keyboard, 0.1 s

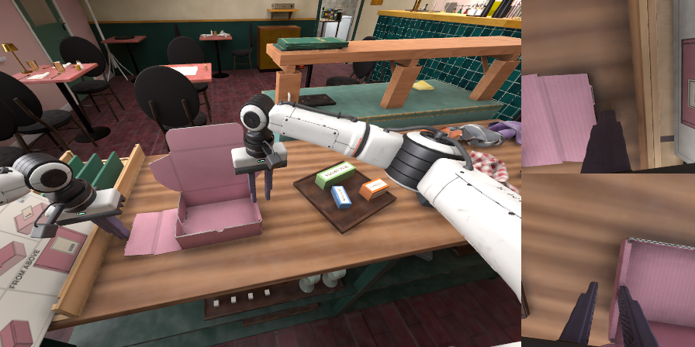R 0 432 381, 2 100 1, -98 2 -22, 29. L -388 493 295, 3 99 12, -98 5 -21, 0. Base. Head -12 42. Camera 516, 0 67 74, 100 0 0

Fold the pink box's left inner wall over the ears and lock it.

L> d6 r6 w1 l2
